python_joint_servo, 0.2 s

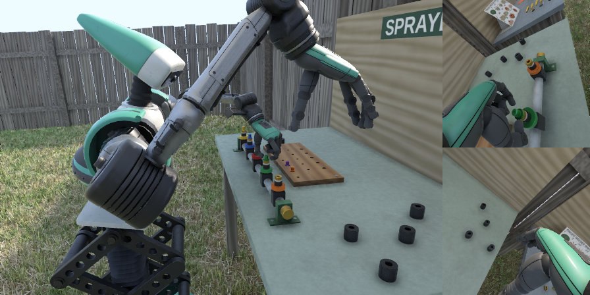R joints 133 80 -75 102 -89 99 -159, 453 -398 356, 1 0 -100, 100 0 1, 96, tips 15 -12 123, 21 106 124, 4 106 125, -13 107 122, -28 104 102. L joints 108 57 -90 122 88 -53 11, 465 59 120, 3 -5 -100, -55 83 -5, 17, tips 17 -24 107, 17 -69 108, 7 -44 72, -10 -40 64, -22 -39 58. Torso joints 180. Base. Camera 217 -891 485, 9 95 -31, 99 -11 -5
right.servo_j([2.321, 1.399, -1.300, 1.779, -1.557, 1.735, -2.767])
right.gripper.move(0.096)
right.move_thumb(0.015, -0.012, 0.123)
right.move_index(0.021, 0.106, 0.124)
right.move_middle(0.004, 0.106, 0.125)
right.move_ring(-0.013, 0.107, 0.122)
right.move_little(-0.028, 0.104, 0.102)
left.servo_j([1.879, 0.992, -1.563, 2.136, 1.538, -0.929, 0.200])
left.gripper.move(0.017)
left.move_thumb(0.017, -0.024, 0.107)
left.move_index(0.017, -0.069, 0.108)
left.move_middle(0.007, -0.044, 0.072)
left.move_ring(-0.010, -0.040, 0.064)
left.move_little(-0.022, -0.039, 0.058)
torso.move(0.180)
base.move(0.000, 0.000, 0.000)

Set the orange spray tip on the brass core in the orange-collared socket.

left.servo_j([1.899, 0.989, -1.536, 2.120, 1.579, -0.959, 0.183])
left.move_thumb(0.017, -0.024, 0.106)
left.move_index(0.017, -0.069, 0.107)
left.move_middle(0.007, -0.044, 0.074)
left.move_ring(-0.010, -0.040, 0.066)
left.move_little(-0.021, -0.040, 0.059)
